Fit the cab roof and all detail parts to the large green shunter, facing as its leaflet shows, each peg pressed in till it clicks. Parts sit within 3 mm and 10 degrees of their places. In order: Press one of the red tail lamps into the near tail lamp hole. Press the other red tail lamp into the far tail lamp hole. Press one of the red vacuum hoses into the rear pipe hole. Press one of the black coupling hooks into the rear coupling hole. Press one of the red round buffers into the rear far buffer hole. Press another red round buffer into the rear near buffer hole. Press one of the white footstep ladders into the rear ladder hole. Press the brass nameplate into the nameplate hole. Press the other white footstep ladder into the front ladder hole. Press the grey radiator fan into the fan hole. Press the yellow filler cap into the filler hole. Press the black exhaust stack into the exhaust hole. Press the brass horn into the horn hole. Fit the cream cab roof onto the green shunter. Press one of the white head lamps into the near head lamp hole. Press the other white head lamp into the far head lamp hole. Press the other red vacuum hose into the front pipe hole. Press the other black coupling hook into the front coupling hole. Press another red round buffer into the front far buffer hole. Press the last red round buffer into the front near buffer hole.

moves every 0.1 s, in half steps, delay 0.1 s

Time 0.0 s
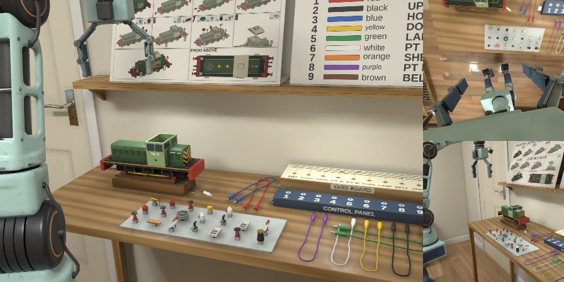C517 R442534501500600501600500493138e423492420

hold
B502498497
B507493490
B513485480
B520478471
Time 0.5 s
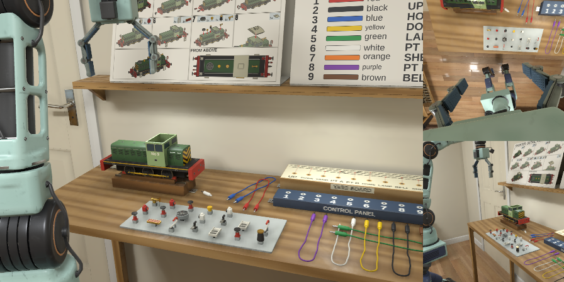C517 R446534502500600501600500491138e424492420

B524473464
B528469458
B530466455
B531464453
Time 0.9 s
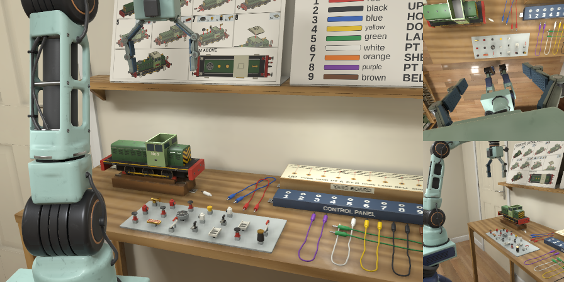C517 R472534508500600501598500480138e439492429

B529466455
B526470459
B523474464
B519479472
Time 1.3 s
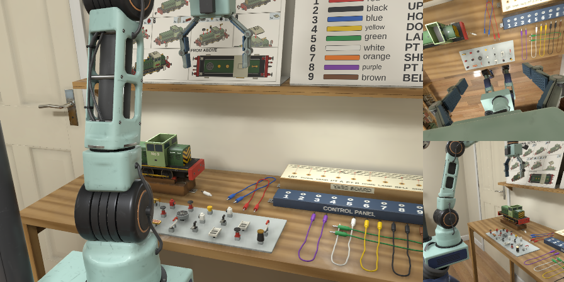C517 R502534511500600501594501467138e460492437

B513486481
B506494491
hold
hold
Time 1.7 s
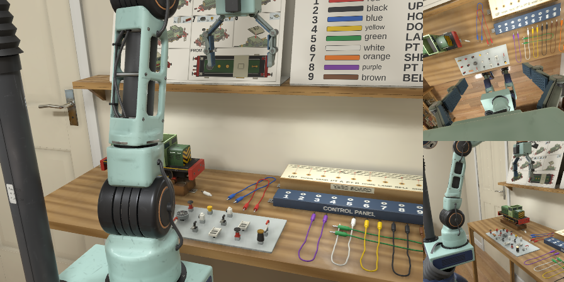C517 R514534511500600501593501462138e471492440

hold
hold
R489514502498506504460
R477528505495514510460
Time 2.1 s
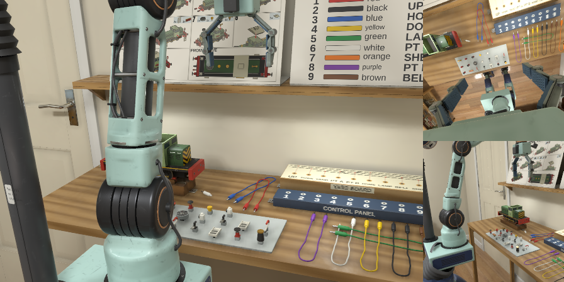C517 R513534511500600501592501462138e470492440

R467542508494520514460
R460552509494524517460
R451560509492528518460
R450560510492530521460
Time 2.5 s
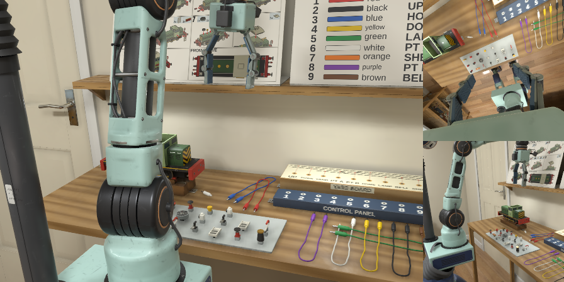C517 R504546513487599496583509445089e470493442

R448562512492530521460
R448564512492530521460
R447564510492532521465
R447564510492532521500
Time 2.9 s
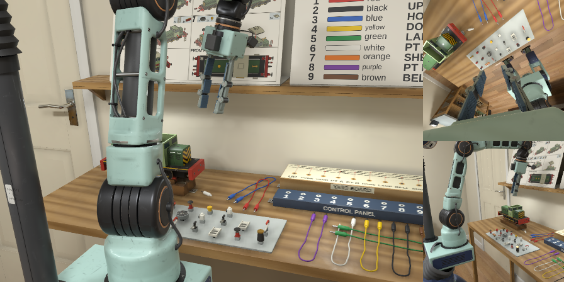C517 R494558516472596495568516429038e470493443

R448564512492532521500
R448562512492530521500
R448562512493530522500
R448564512493532522500
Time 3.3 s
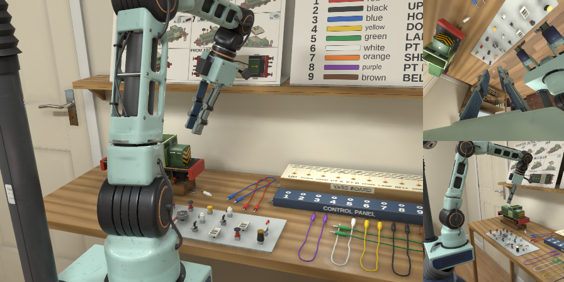C517 R483572518456590497546520414025e470494446

R450564510492532521500
R448564512492530521500
R448562512492530521500
R450562510492532521500
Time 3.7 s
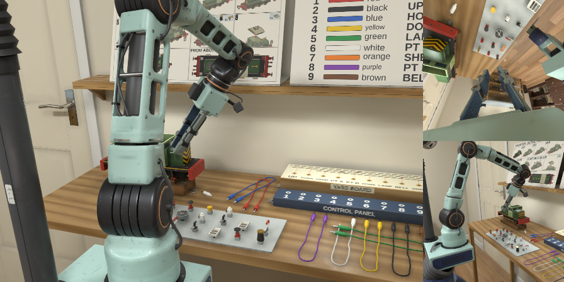C517 R471587521442581503522520404025e471495449

R450564510492532521500
R451564512491532519500
R451564512491532519500
R451564512492530521500
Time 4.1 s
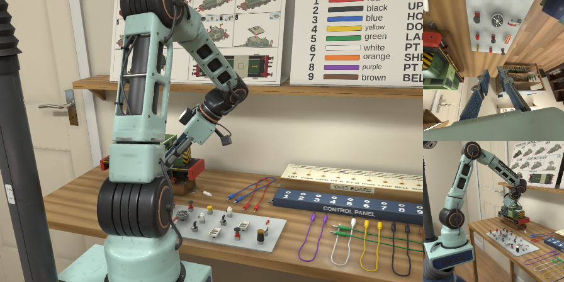C517 R460601524432572513495513401025e472497454

R454564509493530520500
R459564508493530520500
R466554507494528517500e505522538
R476546506494522514500
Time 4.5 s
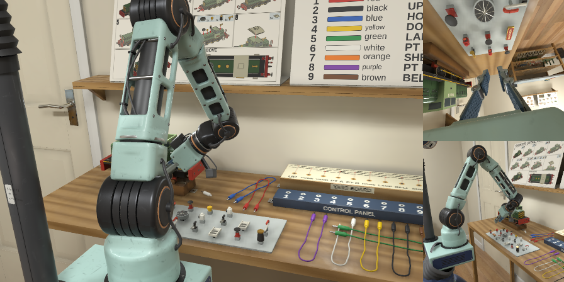C517 R451614526425562525472505404025e474501462

R484534504495516510500
R491522502498510507500
R496510501500506503500
hold
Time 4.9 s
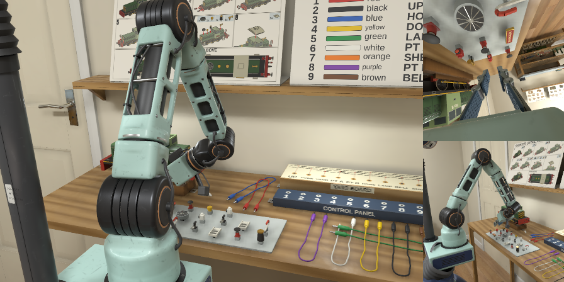C517 R448621527424557531462500408025e476505468

R500500500
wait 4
R497500500
hold
hold
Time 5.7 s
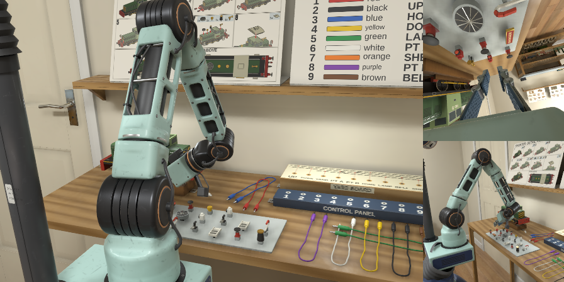C517 R447621527425557532461500408025e476505468

hold
R497526503
R497550506500498503500
R497548506
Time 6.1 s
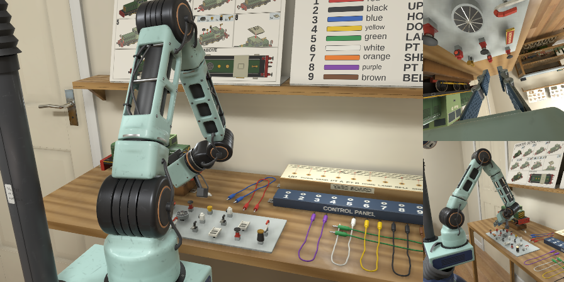C517 R447625527424557531462500408025e477509473

R499530501
R499514499
hold
hold
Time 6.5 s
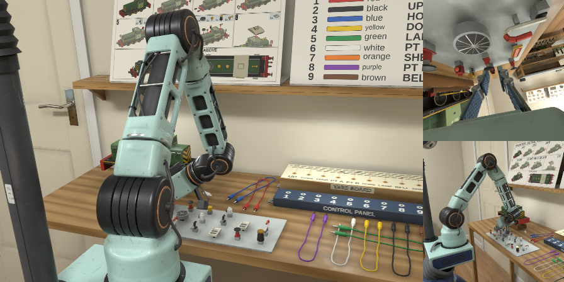C517 R446631528423556531462500407025e478512476

R500500500500500500475
hold
hold
hold
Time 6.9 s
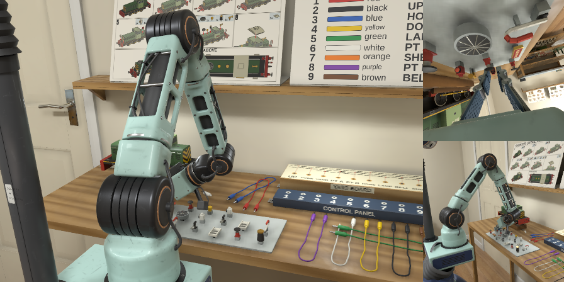C517 R447631528423556531462500407014e479512476

hold
hold
hold
R500494500
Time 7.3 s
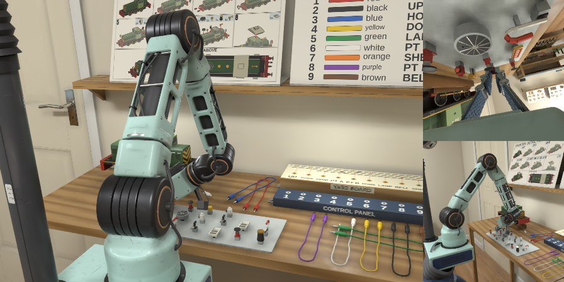C517 R447631528424556531462500407011e479512476

R500488500
R500482500
R500478500
R501484499
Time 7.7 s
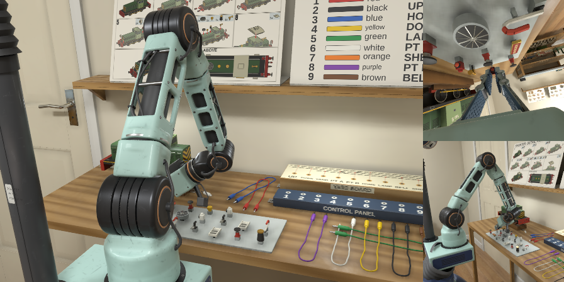C517 R447627528424556531462500407011e478510474

hold
hold
hold
R512480510
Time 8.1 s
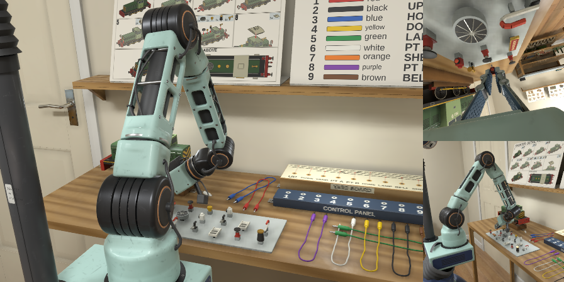C517 R447626528423556531462500407011e478509473

R527458524
R545446537499500499500
R557444551
R564446558
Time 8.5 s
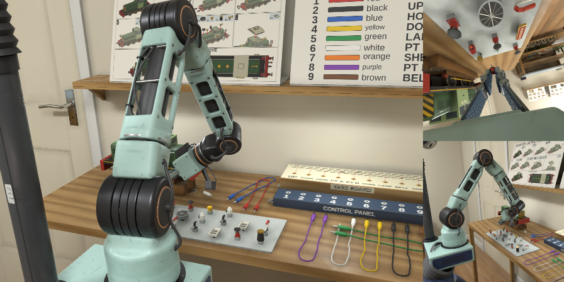C517 R454617534424557531462500407011e478507470

R568452560
R571456563
R568460565501502499500e516524523
R557474559
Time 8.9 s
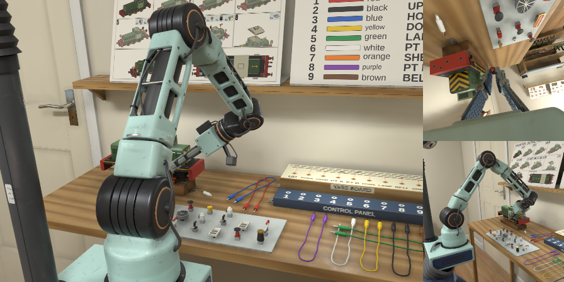C517 R471606549424558530463499407011e482511473

R543486553
R531498540
R516508526501500501500
R505508514
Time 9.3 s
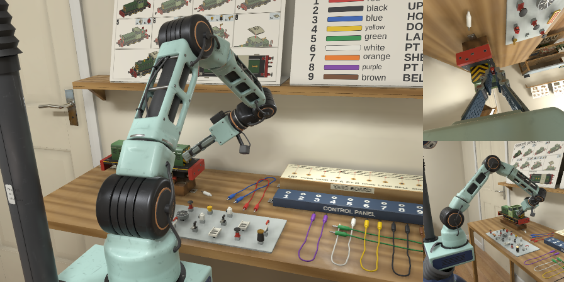C517 R478605557424558530463499407011e486516479

hold
hold
hold
R494506500
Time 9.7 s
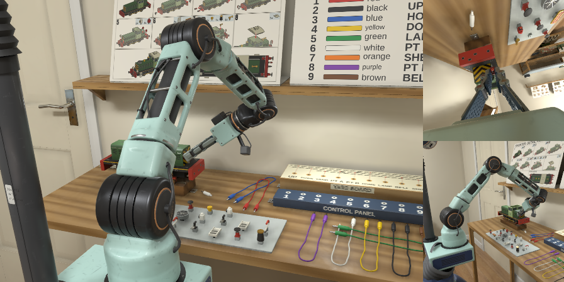C517 R478605558424557531462500407011e486517479

R489512502
R490514501
R497510500
R500508500
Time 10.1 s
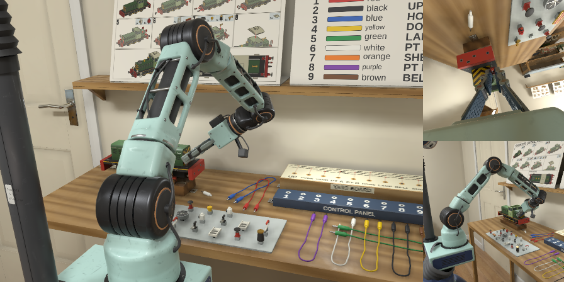C517 R476607558424557531462500407011e486517480

R500510500
R500514500
R500516500
R500512500
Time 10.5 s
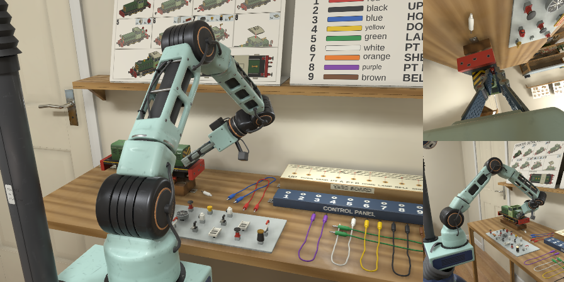C517 R476610558424557531462500407011e486519481

hold
R500504500500500500500
hold
R500506500
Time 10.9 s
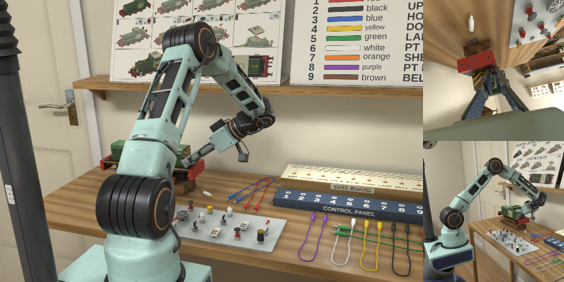C517 R476610558424557531462500407011e486519481

R500514500
R500522500
R500528500
R500532500
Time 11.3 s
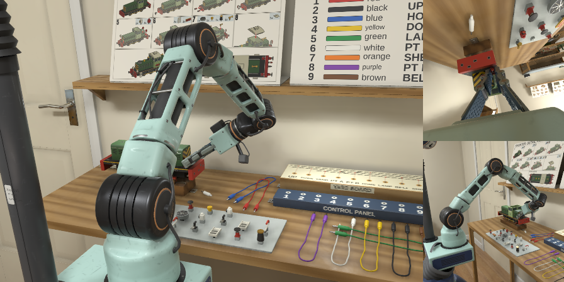C517 R476611558423555532462501407011e487520481

hold
hold
R501510499
R501498499
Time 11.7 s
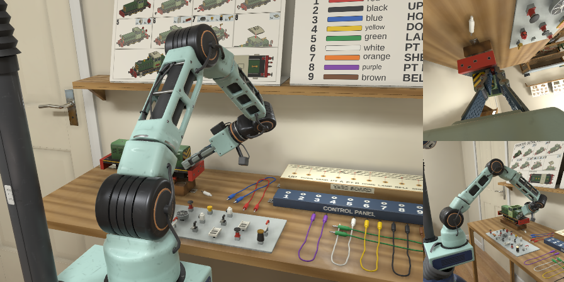C517 R476612558423555532462501407011e488520482

R501492499
R501490499
hold
hold
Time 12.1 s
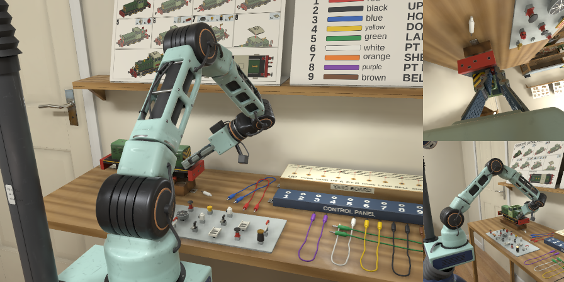C517 R476611558424557531462500407011e487519481

hold
hold
R501496499
hold
hold
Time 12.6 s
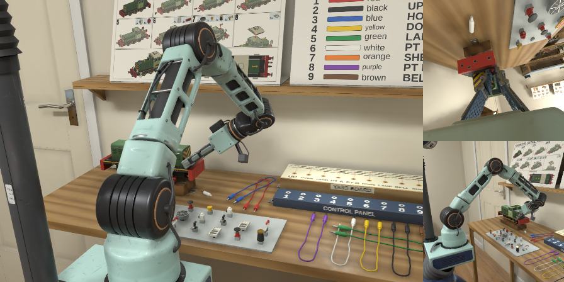C517 R476611558424557531462500407011e486519481

hold
hold
hold
R501496499500500500510
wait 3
R503500497
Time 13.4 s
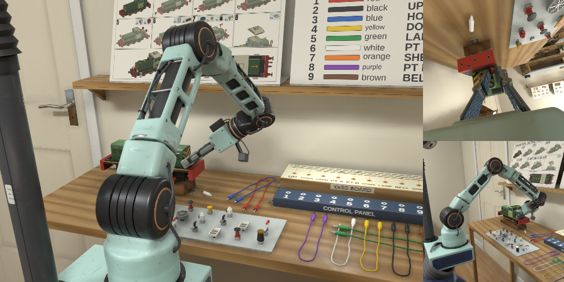C517 R476610558424557531462500407021e486519481

R507494496
R516488494
R520484492
R515484481503500503500
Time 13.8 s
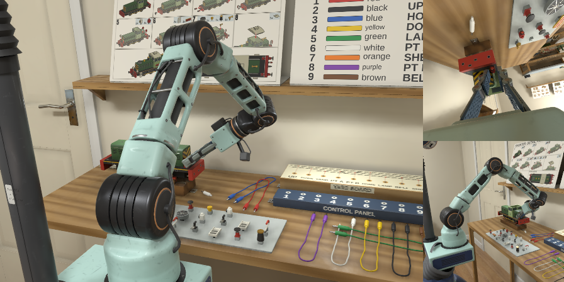C517 R478609557424557531462500407021e487518480

R503492465505500509500
R485506448505500512500
R469524439504500513500e502492490
R456538440504500513504
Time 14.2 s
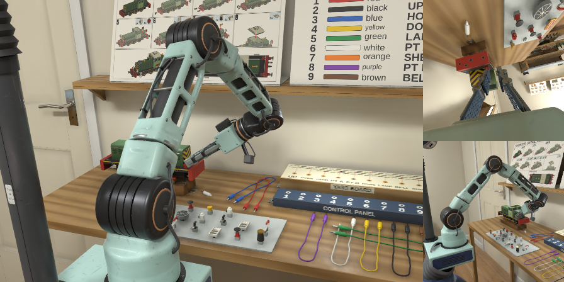C517 R479608550422553533462501408021e489516476

R453552443504498513500
R458554451504498510500
R466550463502500509500
R477540475501500507500
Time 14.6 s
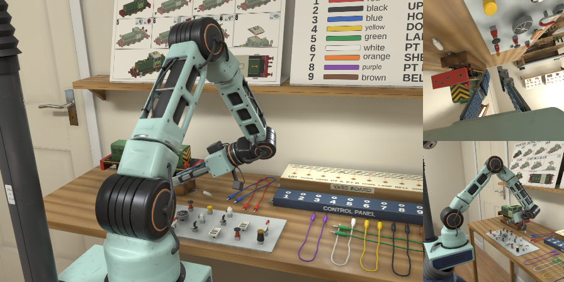C517 R469618538417544535462501408025e490517477

R487530485501500507500
R493520493
hold
hold
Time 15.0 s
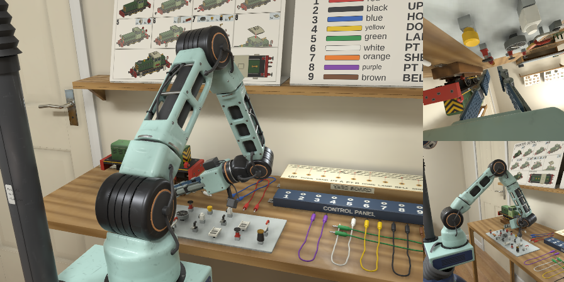C517 R466625535415539535461500408025e493521480

hold
R500516500
R497530500
R499530501
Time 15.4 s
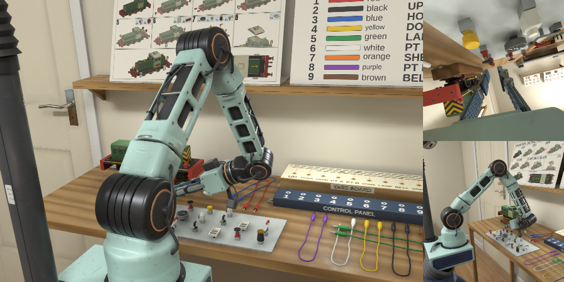C517 R466626534415540535462500408025e494522481

R500520500
R500510500501498499500
hold
R500500500500500500500
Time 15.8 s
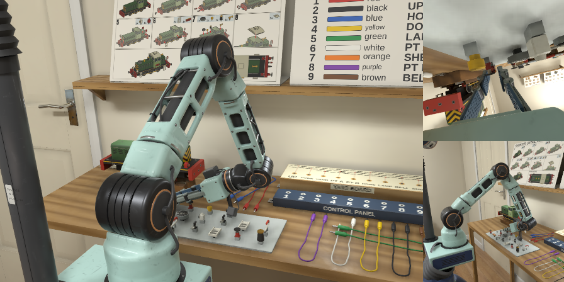C517 R466631535415540535462500407025e495526483

R501500499500500500475
hold
hold
hold
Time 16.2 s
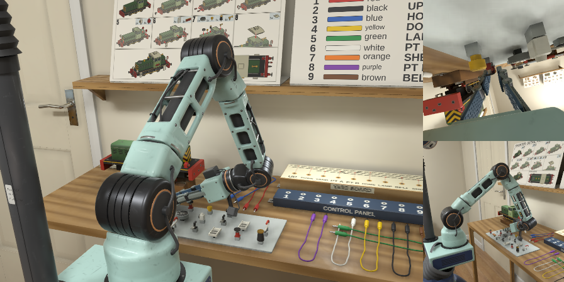C517 R466631535415540535462500407012e495526483

hold
hold
hold
R500496500
